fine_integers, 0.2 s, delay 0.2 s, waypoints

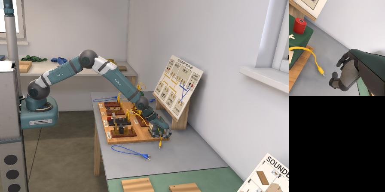R 662 -334 66, 2 -2 -100, 87 -49 3, 11, tips 17 28 106, 18 66 108, 6 44 75. Base. Camera 38 -1443 755, 39 86 -33, 92 -39 7
66225,-33432,6583,26867,15665,102,1135,1740,2824,10634,1780,6568,10810,649,4351,7455,0,0,0

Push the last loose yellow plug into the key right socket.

66600,-32541,4490,26855,15712,148,1133,1735,2802,10636,1782,6576,10806,567,4365,7420,-5,1,2
